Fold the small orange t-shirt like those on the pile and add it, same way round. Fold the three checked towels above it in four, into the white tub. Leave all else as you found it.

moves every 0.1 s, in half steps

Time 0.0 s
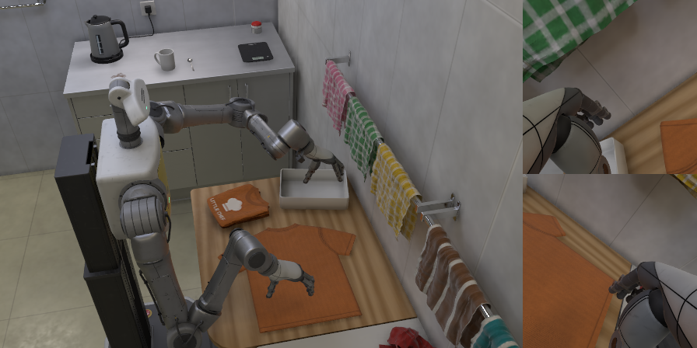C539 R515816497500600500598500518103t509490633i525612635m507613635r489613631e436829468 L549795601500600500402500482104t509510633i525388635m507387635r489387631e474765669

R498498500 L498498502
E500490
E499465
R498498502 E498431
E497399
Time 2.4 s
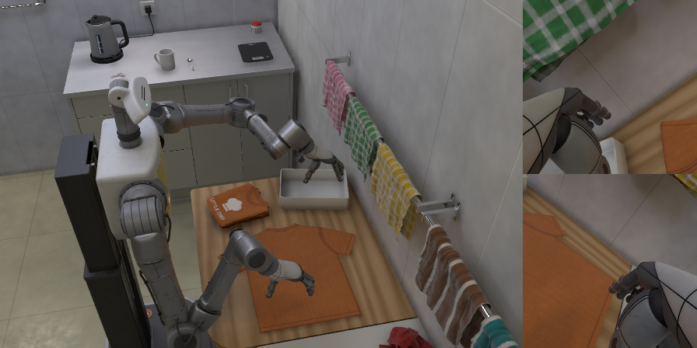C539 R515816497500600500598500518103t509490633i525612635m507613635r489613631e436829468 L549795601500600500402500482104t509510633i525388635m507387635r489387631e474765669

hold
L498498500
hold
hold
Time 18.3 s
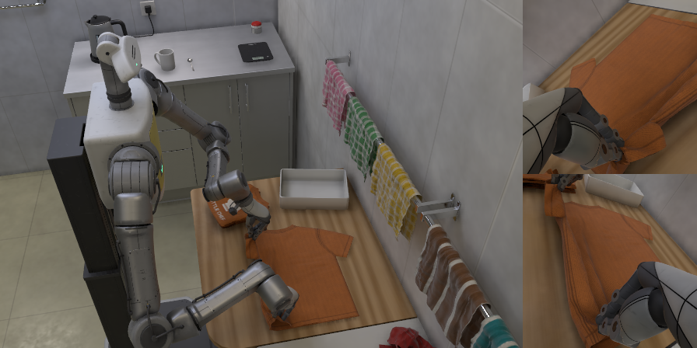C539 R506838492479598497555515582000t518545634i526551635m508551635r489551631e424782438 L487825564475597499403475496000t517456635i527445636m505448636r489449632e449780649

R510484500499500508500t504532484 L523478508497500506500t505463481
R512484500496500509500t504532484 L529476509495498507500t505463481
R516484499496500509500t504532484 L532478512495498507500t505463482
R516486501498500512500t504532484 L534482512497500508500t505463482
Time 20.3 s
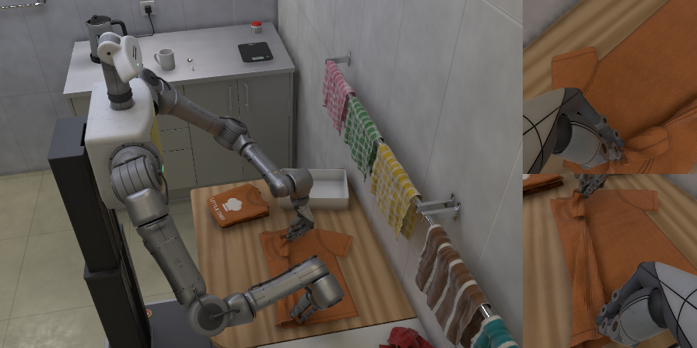C539 R521841493441580489543542580000t517544634i525551635m508551635r489551632e459778449 L520837572441580489420441499000t517455635i527445636m505448636r489449632e465770640

R502504500499500504500t504533483 L508516503499500504500t505463482
Rt504533483 Lt505463482
R500498502t504533483 Lt505463482
Rt504533483 Lt505463482
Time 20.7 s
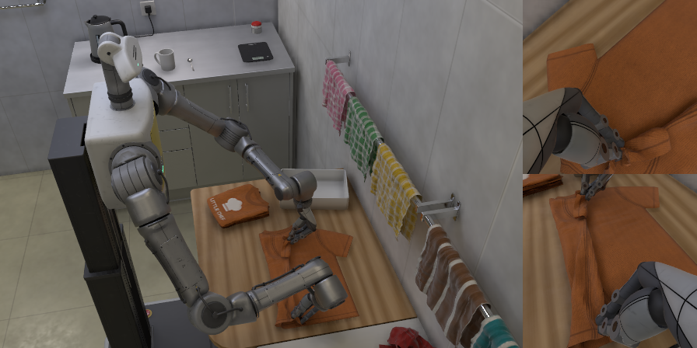C539 R521841493439579489542543580000t517544634i525551635m508551635r489551632e461778450 L521839572439579489421439500000t517455635i527445636m505448636r489449632e466770639

Rt504533483 Lt505463482
Rt504533483 Lt505463482
Rt504533483 Lt505463482
Rt504533483 Lt505463482
Rt504533483 Lt505463482
Rt504533483 Lt505463482
Rt504533483 Lt505463482
Rt504533483 Lt505463482
Rt504533483 Lt505463482
Rt504533483 Lt505463482
Rt504533483 Lt505463482
Rt504533483 Lt505463482
Rt504533483 Lt505463482
Rt504533483 Lt505463482
Rt504533483 Lt505463482
Rt504533483 Lt505463482
Rt504533483 Lt505463482
Rt504533483 Lt505463482
Rt504533483 Lt505463481
Rt504533483 Lt505463481
Rt504533483 Lt505463482
Rt504533483 L498500502t505463482
R500498502t504533483 Lt505463482
R504500501t504533483 L498502502t505463482
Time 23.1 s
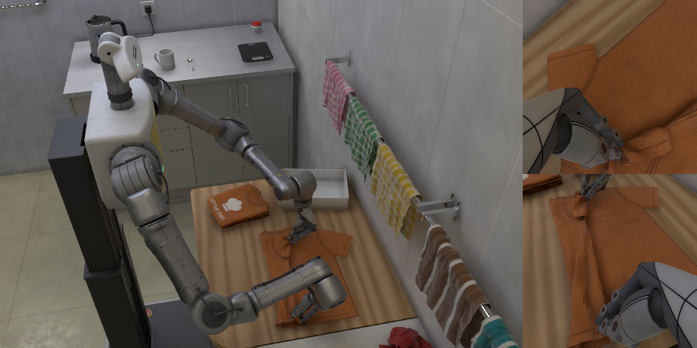C539 R521841493440579489542543580000t517544634i525551635m508552635r489551632e461778450 L521839572440579489421439500000t517455635i527445636m505448636r489449632e466770639

R508500501t504533483 L500502502t505463482
R511500504t504533483 L500504502t505463481
R513500504t504533483 L500504502t505463481
R514500503t504533483 L500504502t505463482
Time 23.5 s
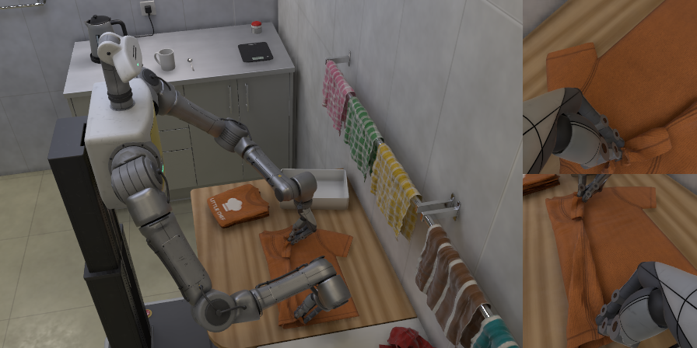C539 R524842493439579489542543580000t517544634i525551635m508552635r489551632e463777452 L521840572440579489421439500000t517455635i527445636m505448636r489449632e466770638

R516500503t504533483 L500504502t505463482
R513500504t504533483 L500504502t505463482
R511500504t504533483 L500504502t505463482
R510498502t504533483 L500504502t505463481
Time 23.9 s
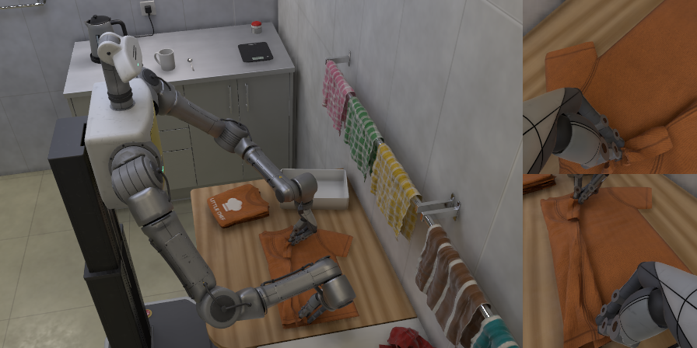C539 R527842494439579489542543580000t517544634i525551635m508552635r489551632e467777454 L522842572440579489421439500000t517455635i527445636m505448636r489449632e466770637

R508498501t504533483 Lt505463481
R504498501t504533483 Lt505463482
R502498502t504533483 Lt505463482
Rt504533483 Lt505463482
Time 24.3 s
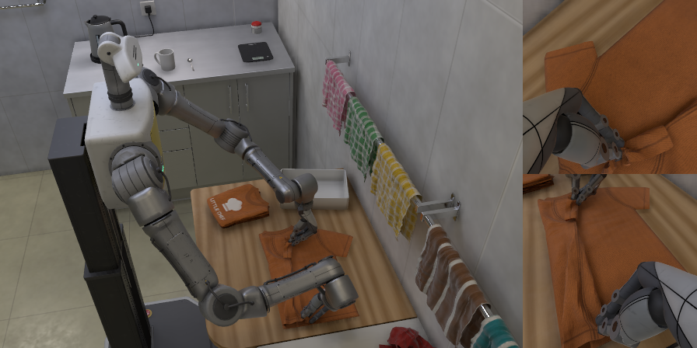C539 R529843494440579489542543580000t517544634i525551635m508552635r489551632e468776455 L522842572440579489421439500000t517455635i527445636m505448636r489449632e466770637

R498498502t504533483 Lt505463482
Rt504533483 Lt505463481
Rt504533483 Lt505463481
Rt504533483 Lt505463482
R500496502t503528486i495486493m498493495r500503500 L500498502t504468484i494518492m501508495r500497500
R502492502t500511494i499501499m499505499r500508500 L504496503t500489494i497502498m502494499r500492500
R504490503t498489500i501519502m500520502r500519501 L508492503t497513498i500484500m501483500r500481501
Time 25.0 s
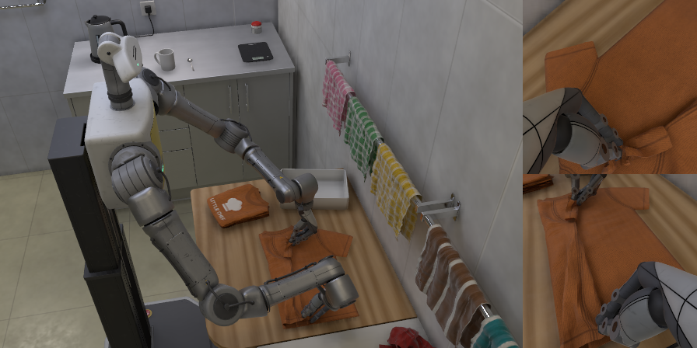C539 R529842494440579489542543580000t518545634i526553635m507554635r489554631e468776455 L523842572440579489421439500000t518454635i525442637m506445636r489446631e466770637

R504490501t496479501i500522500m500522501r500521500 L508490503t497521500i500481500m500481500r500479500
R506490501t496477502m499517500 L508490503t496526500i499481499m500485499
R506488503t498488501i499509500r500508499 L506492503t498514500i499489499m500488499r500490499
R506488503t500497500 L506490503t499505500i500496499m500493500r500494500
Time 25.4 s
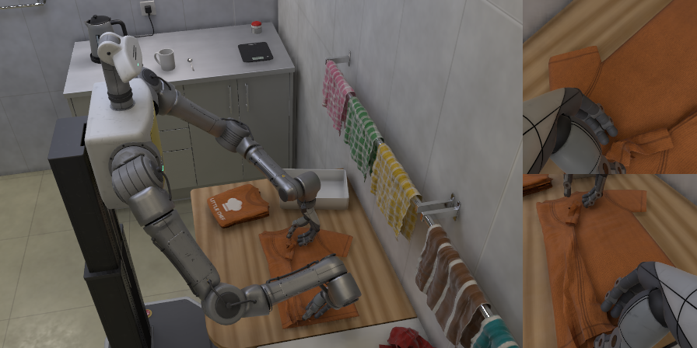C539 R531841494440579489542543580032t514526634i526573635m507575635r489574631e470775456 L524841573440579489421439500035t514476634i525423636m506427635r489426631e468769637

R504488503 L506490503
R504490503 L504492503t500499500
Rt500501500 Lt500499500
hold
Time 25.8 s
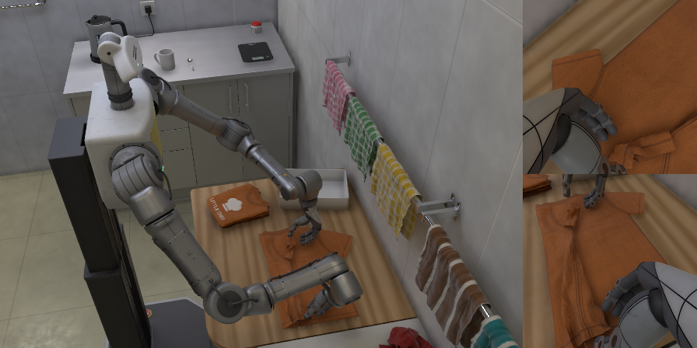C539 R532839494440579489542543580034t514525634i525575636m506576635r489576631e471775456 L526839573440579489421439500040t514478634i525421635m506421635r489421631e468768636

hold
hold
R500494502498502498500 L500492502500498498500
R504488503497506493500 L506486503503498494500
R509480504496510489500 L511478504503496492500
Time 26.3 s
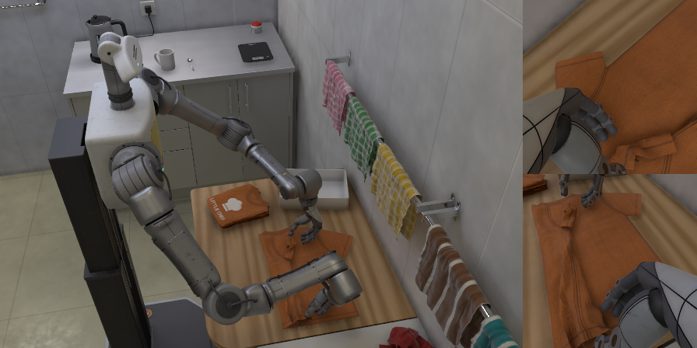C539 R533838494442581490545543578033t514526634i525575636m506576635r489576631e470775455 L527838573442580489419441498040t514477634i525421635m506421635r489421631e468768637

R511476504494514487500 L518474503504494489500e511486504
R516474503493516484500 L522470504506494487500
R520474504493518482500 L525470507507494485500
R522476504493518482500 L527472507507492483500
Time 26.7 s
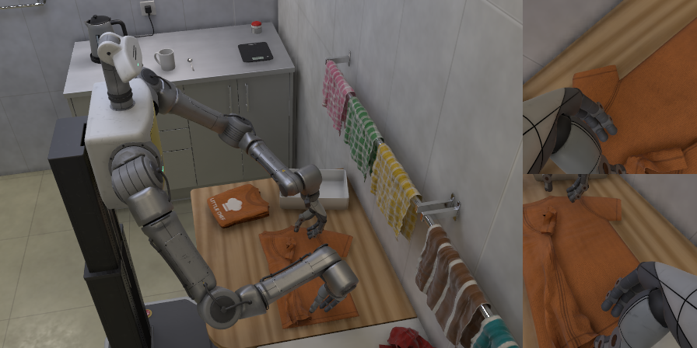C539 R538833495450586492559540570033t514526634i525575636m506576635r489576631e467775452 L533832574450586490414449492040t514477634i525421635m506421635r489421631e470765638

R521478506491518482500 L530474505507492483500
R523482506491518480500 L531480506507492483500
R523486506493518480500 L531486506507494483500
R523492506495520481500 L531492506507494483500
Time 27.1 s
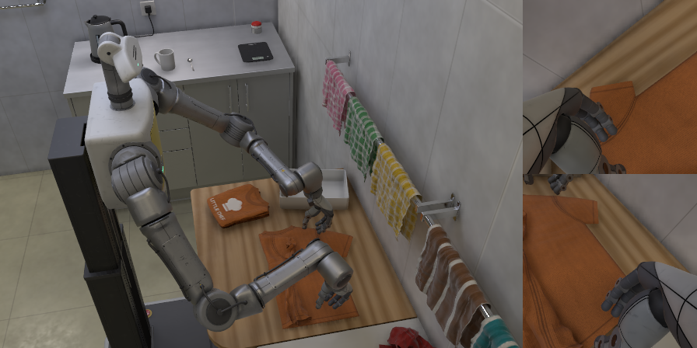C539 R543830496461592493573535559033t514526634i525575636m506576635r489576631e464777452 L540829575461592493409461485040t514477634i525421635m506421635r489421631e471764638

R525496507495520481500 L533496506507492483500
R525498507497520481500 L535498506505492483500
R527498507497520481500 L535498506503492482500
R528500505499520482500 L537500507504492480500
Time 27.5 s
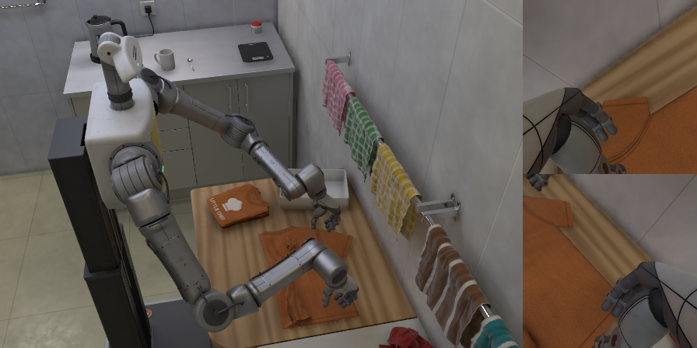C539 R549830497471596496584527548033t514526634i525575636m506576635r489576631e462780454 L547829576471596494407471479040t514477634i525421635m506421635r489421631e472764635

R528500505499520482500 L539502507506492481500
R529502507499520482500 L539504507506492481500
R531504508498520479500 L542506506506492481500e509494475
R531508510498520479500 L542510506506492481500
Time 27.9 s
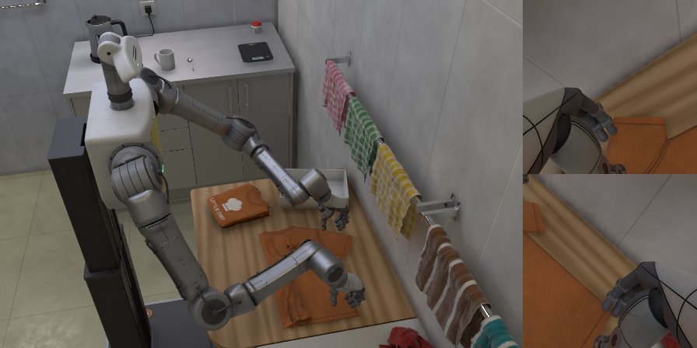C539 R557831498486599499593514533033t514526634i525575636m506576635r489576631e460783458 L558831577486599497405486472040t514477634i525421635m506421635r489421631e473763631

R529510507499520482500 L543512508503492482500
R527512507499518484500 L539516507503492484500
R525512507499516484500 L535514506503492484500
R519510508498512487500 L526512503504494487500
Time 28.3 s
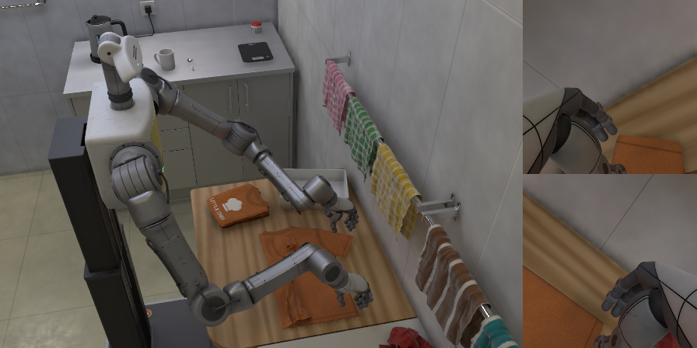C539 R564834499496600500597504522033t514526634i525575636m506576635r489576631e458787464 L567834578496600499406496467040t514477634i525421635m506421635r489421631e474763624

R511506506499508492500 L516508503502496490500
R504502503499504496500 L506502501
R500500502 L499500504500500498500
L497498504
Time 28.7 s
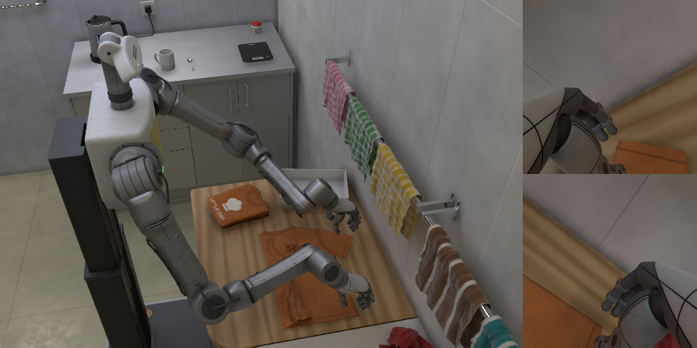C539 R566835500499600500598501518033t514526634i525575636m506576635r489576631e458788466 L569835579500600500406500465040t514477634i525421635m506421635r489421631e475764622

hold
L498498502t500498500i500501500m500502500r500502500
R498502502 L498502502t500499500m500501500r500504500
R498506502 L498506502t501492499i500504500m500502500
R498512502 L500512502t500499500i500501500r500501500
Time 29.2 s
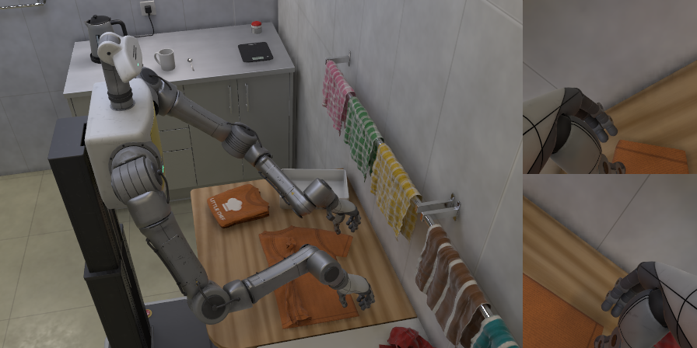C539 R566836500499600500598501518033t514526634i525575636m506576635r489576631e458788466 L570836579500600500406500465034t515473634i525424635m506423635r489425631e474764621

R496516501 L500516502r500501500
R496520501 L500520502t500492498i500505499m500503499
R498522502 L500522502t500500501i500501500m500501500
R498522500 L499522504t500498500i500501500m500501500
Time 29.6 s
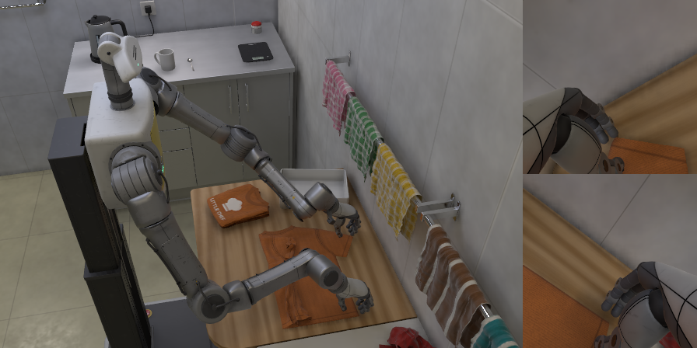C539 R565841500499600500598501518033t514526634i525575636m506576635r489576631e457789467 L570841579500600500406500465028t515469633i525426635m506425635r489425631e474765618

R498518500 L499518504t499504501
R498514502 L498514502
R498508502 L498508502
R498502502 L496504501
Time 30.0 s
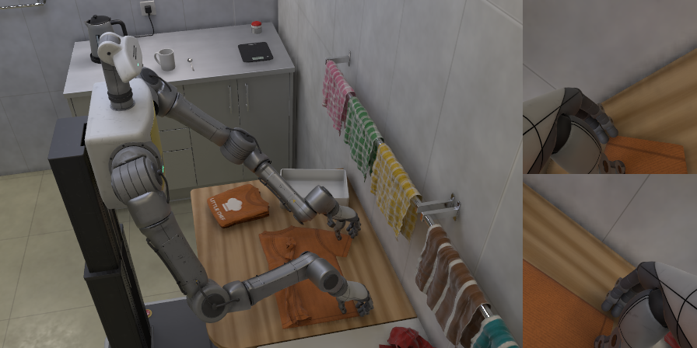C539 R566844500499600500598501518033t514526634i525575636m506576635r489576631e457789468 L571844579500600500406500465032t515473634i525425635m506425635r489425631e473765615

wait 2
L498496502
hold
R498500502 L498500502
R498504502 L496502501
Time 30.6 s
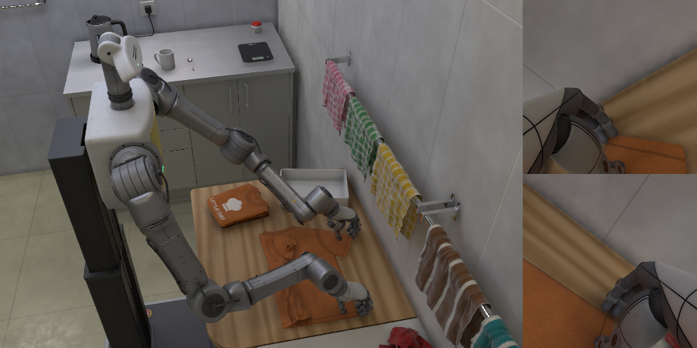C539 R565845500499600500598501518033t514526634i525575636m506576635r489576631e457789469 L571845579500600500406500465032t515473634i525425635m506425635r489425631e473765614

R498506502 L496504501
R498506502 L495504503
R498504502 L495504503
R498506502 L498504502
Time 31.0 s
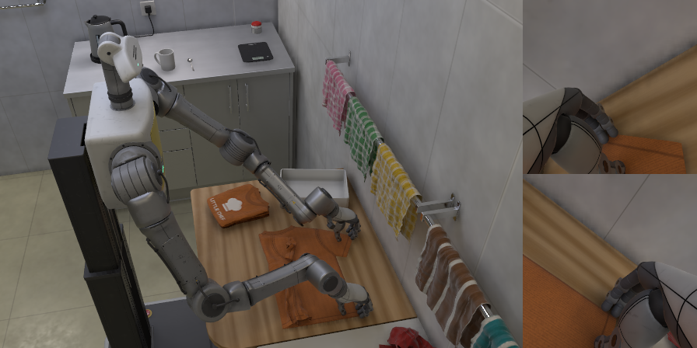C539 R565846500499600500598501518033t514526634i525575636m506576635r489576631e457790469 L570846579500600500406500465032t515473634i525425635m506425635r489425631e473766613

R498506502 L498504502
R498508502 L498504502
R498510502
Ri500501499
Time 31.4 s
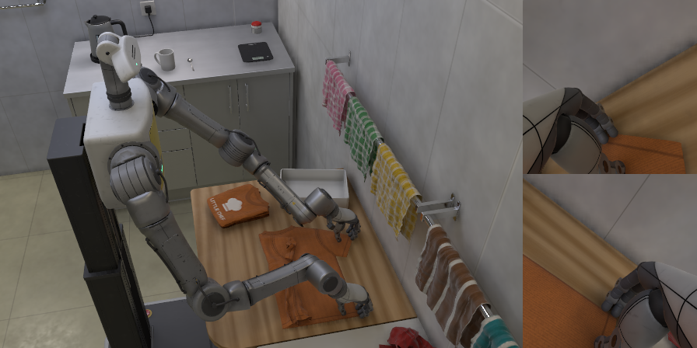C539 R566847500499600500598501518034t514525634i525575636m506576635r489576631e457789469 L571847579500600500406500465032t515473634i525425635m506425635r489425631e473765611

Li500500501
hold
R496508501t500502500i500499500m500498500r500499500 L496504501t500498500m500501500r500502500
R492508501t501505500i500497501m500495500r500496500 L492504501t501495500i500503500m500504500r500505500
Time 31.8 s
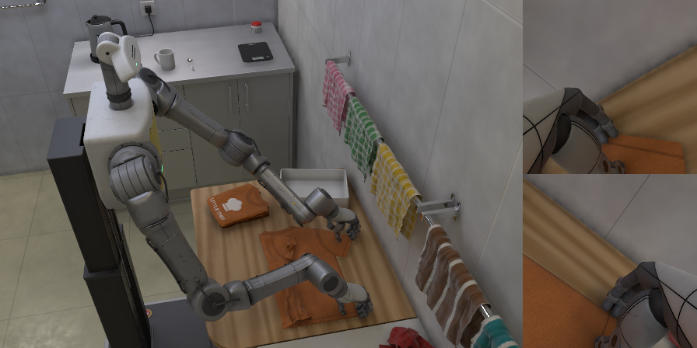C539 R565847500499600499598501518033t515526634i525575635m506575635r489576631e458789469 L571847579500600500406500465031t515473634i525426636m506426635r489426631e473766611

R490508500t501505500 L490504500i500506500r500505500
R488506500t501505500i500495500m500495500r500496500 L488504500t501495500m500504500r500505500
R486508499t501505500i500493500m500495500r500496500 L486504497t501496500i500506500m500504500r500505500
R486506499t501504500i500493499m500495500r500496500 L486504497t501496500i500506500m500504500r500505500
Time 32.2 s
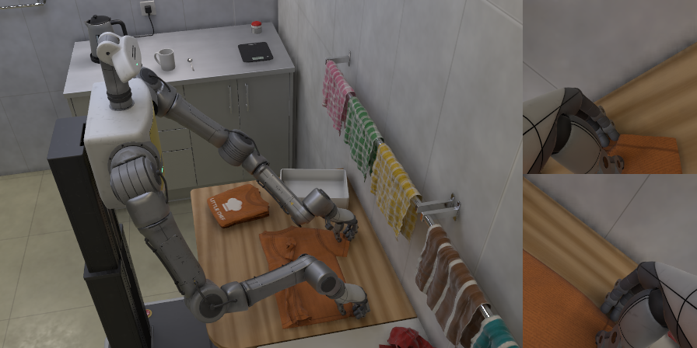C539 R564847499499600500598501518020t516533634i525570636m506568635r489570631e456790469 L569846578501600500406501465019t516467634i525432636m506431635r489433632e472767613

R486506499t500503500i500494500m500495500r500496500 L486506497t501496500i500506500m500505500r500505500
R488506500t500502501i500494500m500495500r500496500 L486506499t501496500i500506499m500505500r500505500
R488504500t500501501i500495500m500495500r500496500 L486506499t501496500i500507499m500505500r500506500
R490506500t500502501i500493500m500495500r500495500 L490504500t501497500i500506500m500505500r500506500
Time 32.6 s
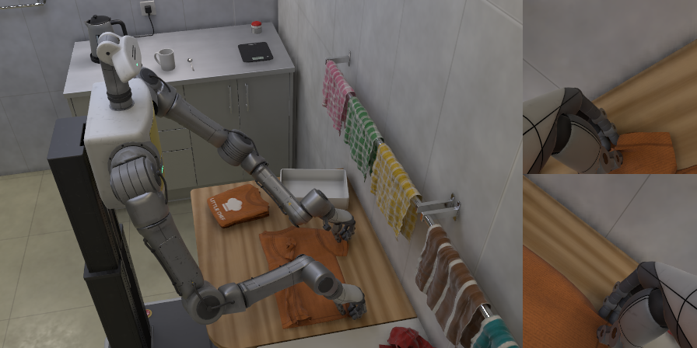C539 R562847499499600500598501518007t517539634i525563636m506562635r489565631e454790468 L567847578501600500406501465007t517461634i525439635m506437635r489440632e472768615

Rt500502501i500494500m500495500r500495500 L492504501t500497500m500505500r500506500
Rt500502501i499494500m500495500r500495500 Lt500497500i500505500m500505500r500506500
R496506501t501504500i499493499m500494499r500495500 Lt500497500i500506499m500505500r500506500
Rt501505500i500492499m500494500r500495500 L496506501t501496500i500506499m500505500
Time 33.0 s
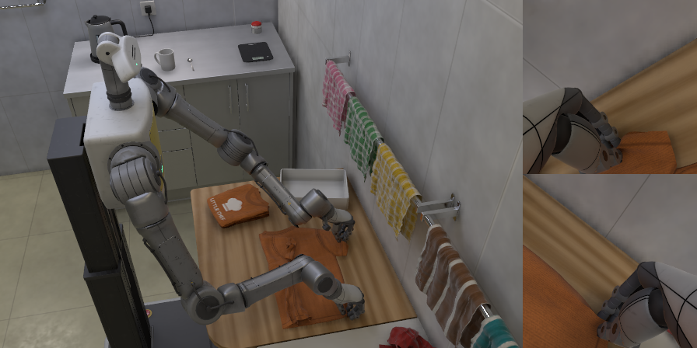C539 R562846499499600500598501518001t517541635i525558636m506558636r489559631e454791468 L567847578500600500406500465000t517459634i525445636m506443635r489447632e471768615

Rt501506499m500494499r500495500 Li500505499m500505500
R496506501t500503499i499496499m500498499r500495500 Li499500500m500505500
R496506501t502517494i497489496m500493496r500495500 Lt501492498i498504499m500502499
Rt504529488i495483493m499489495 L496506501t502478492i497512495m500506496
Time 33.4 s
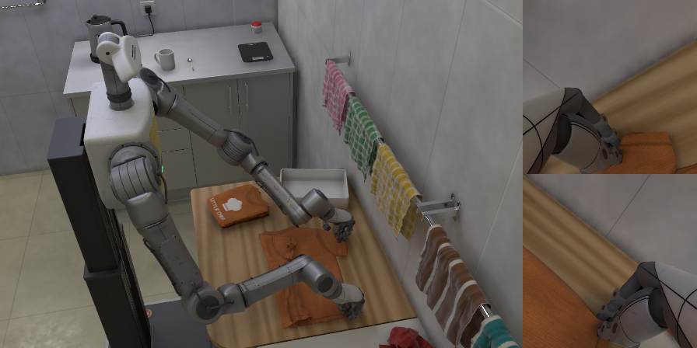C539 R562846499499600500598501518000t517541635i526555636m507557637r489552631e454791468 L567846578500600500406500465000t517459635i525445636m506445636r489449632e471768615

Rt505538482i494478490m499487493 Lt504467485i496519492m499509495
Rt505538482 Lt505464482i495520490m499510494
Rt505537482 Lt504465482
Rt505537482 Lt504465482i496521490
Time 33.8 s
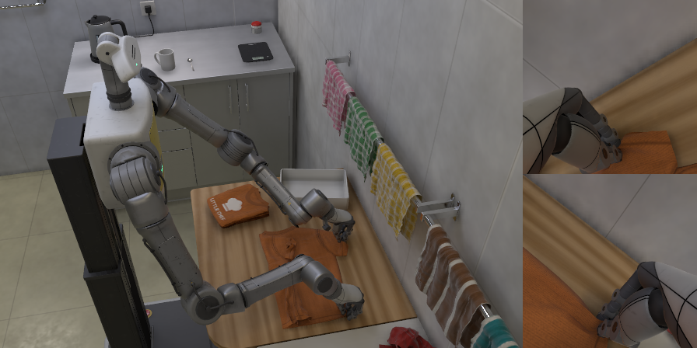C539 R562846499499600500598501518000t517542635i525555636m508555636r489551631e454791468 L567847578500600500406500465000t517457634i525445636m506445635r489449632e471768615

Rt505537482i494478490 Lt504465483m499510495
Rt505537482 Lt504466483
Rt505537482 Lt504466483
Rt505537482 Lt504466483
Rt505537482m498488494 Lt504466483
Rt505537482 Lt504466483
Rt505537482 Lt504466483
R498504502500500498500t505537482 L496502501t504466483
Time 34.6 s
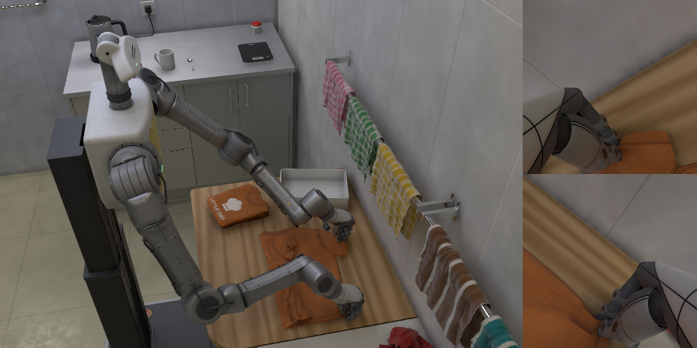C539 R562846499499600500598501518000t517542635i526555636m509555636r489551631e454791468 L567847578500600500406500465000t517457634i525445636m505446635r489449632e471768615

R498500502t505537482 L496494501t504466483
R496496501501502496500t505537482 L494484501500500498500t504466483
R496492501501502494500t505537482 L491472502503500494500t504466483
R494486501501500494500t505537482 L486462501503500494500t504466483
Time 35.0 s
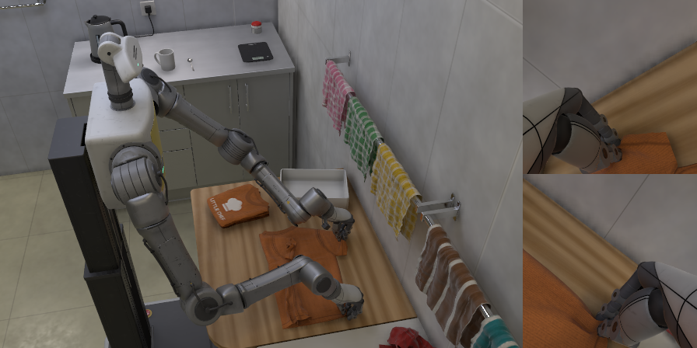C539 R562846499502600500598498517000t517542635i526555636m509555636r489551631e452791468 L566844578502600501406502465000t517456634i525445636m505446635r489449632e471768619

R492482501501500492500t505537482 L482458501501500494500t504466483
R490482500501500492500t505537482 L480456500501500492500t504466483
R490482500502500490500t505537482 L476458498503500492500t504467483
R492482499502500490500t505537482 L472462497503500492500t504467483
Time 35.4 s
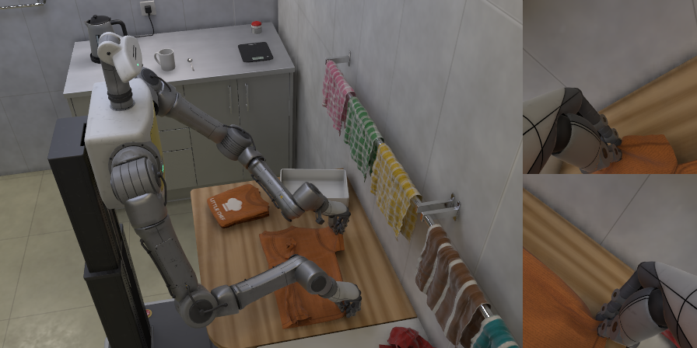C539 R560842499507600501598492518000t517542635i526555636m509555636r489551631e448792466 L563835577507600502406508465000t517456634i525444636m505446635r489449632e469770626

R490484498502500490500t505537482 L468464498504502491500t504467483e492504531
R488484500502500488500t505537482 L464466497504504489500t504467483e490504533
R486484499502500488500t505537482 L462468497504504489500t504467484
R484486499502500488500t505537482 L458470496504502491500t504467484
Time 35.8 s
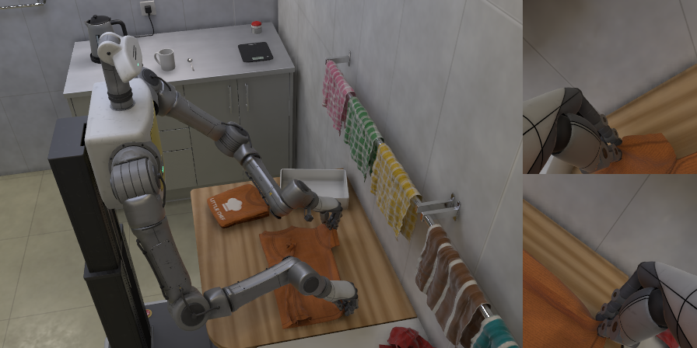C539 R559839498515599503597485517000t517542635i526555636m509555636r489551631e443794465 L556828577515599505407516468000t517456634i525444636m505446635r489449632e466771633

R484488497502500488500t505537482 L456474496504502491500t504467484
R482490497503500486500t505537482 L456478496504504489500t504467484
R482490497503500486500t505537482 L454482496504504487500t504467484
R480490498503500486500t505537482 L452484495504504487500t504467484e482510519
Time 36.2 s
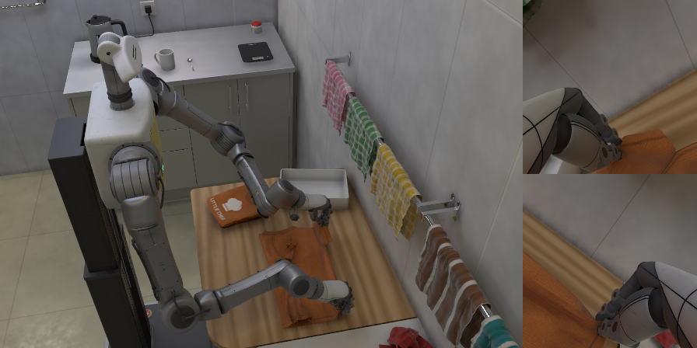C539 R556837498524597505595475517000t517542635i526555636m509555636r489551631e436795465 L548823575524597507408525470000t518455634i525444636m505446635r489449632e462774638

R478490498503500484500t505537482 L450486495504504487500t504467484e482510519
R478492498503500484500t505537482 L452488495504504487500t504467483e481512517
R478496496503500484500t505537482 L450492493504504487500t504467483e479514512
R478498496501500486500t505537482 L452498495504504487500t504467483
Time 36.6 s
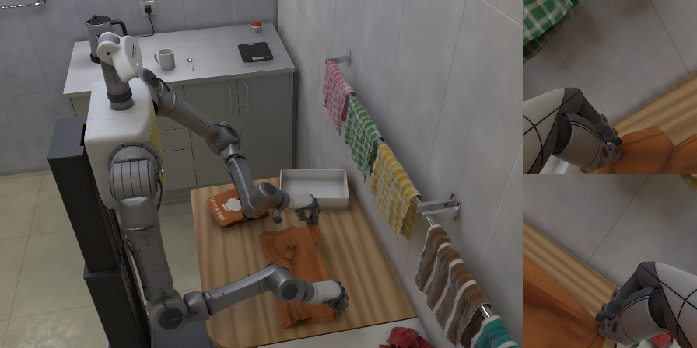C539 R553836497533594507593466516000t517542635i526555636m509555636r489551631e427797466 L539821574532594509410534473000t518455634i525444636m505446635r489449632e458777641

R478500498503500486500t505537482 L452504495504504487500t504467483
R478502498503500484500t505537482 L452512495504504487500t504467483
R478504498503500484500t505537482 L452518493503504486500t504467483
R478508498503500486500t505537482 L454524494503502486500t504467483e475518502
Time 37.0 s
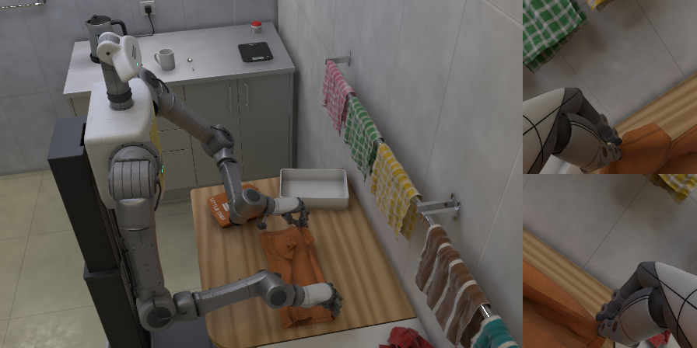C539 R549836496544589508588455516000t517542635i526554636m509555636r489551631e419799470 L529823573543590511413544478000t518455634i525444636m505446635r489449632e452781643

R478510498503500486500t505537482 L456528494503502486500t504467483e480516498
R480510498503500486500t505537482 L459530492504502487500t504468483
R480512498503500486500t505537482 L462530495504502489500t504467483
R482510499502500488500t505537482 L464530495502502488500t504467483
